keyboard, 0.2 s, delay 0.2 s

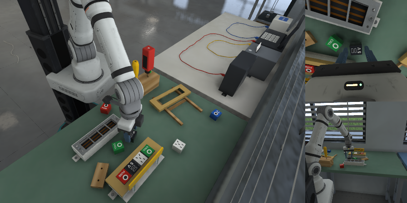R -44 593 392, 0 100 1, 32 -1 95, 52. Camera 631, 5 72 69, 100 -7 0

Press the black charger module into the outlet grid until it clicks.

> x40
